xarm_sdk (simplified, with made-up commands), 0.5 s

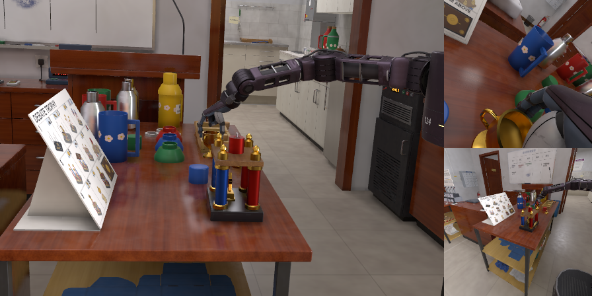R 607 -442 885, 0 0 -100, 82 -58 0, 52, tips 13 6 105, 20 71 106, 5 70 105, -9 35 47, -18 35 43. Base. Camera 856 1197 1245, -17 -96 -23, -99 16 5
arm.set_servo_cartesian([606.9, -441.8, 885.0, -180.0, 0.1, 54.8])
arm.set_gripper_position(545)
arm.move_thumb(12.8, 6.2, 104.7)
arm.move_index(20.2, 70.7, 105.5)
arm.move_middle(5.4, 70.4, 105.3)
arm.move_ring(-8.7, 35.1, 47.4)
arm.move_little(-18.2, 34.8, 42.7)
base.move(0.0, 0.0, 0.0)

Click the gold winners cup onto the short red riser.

arm.set_servo_cartesian([607.5, -443.8, 883.5, -179.8, 0.1, 54.7])
arm.set_gripper_position(387)
arm.move_thumb(13.7, 22.1, 103.7)
arm.move_index(18.8, 63.6, 104.7)
arm.move_middle(5.3, 61.3, 103.9)
arm.move_ring(-8.9, 35.3, 47.3)
arm.move_little(-17.6, 34.0, 43.3)
base.move(8.1, 40.7, -3.8)
